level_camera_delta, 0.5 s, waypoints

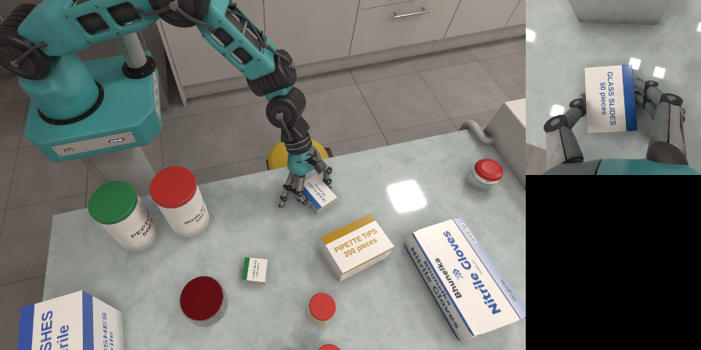R 92 744 426, 30 84 -45, -84 0 -54, 55, tips 0 -39 121, 19 31 123, 0 31 123, -19 84 111. Camera 764, -4 84 54, 100 5 0

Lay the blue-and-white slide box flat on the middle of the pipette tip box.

R500470495500501500485t500516498i500488498m500487498r500490507
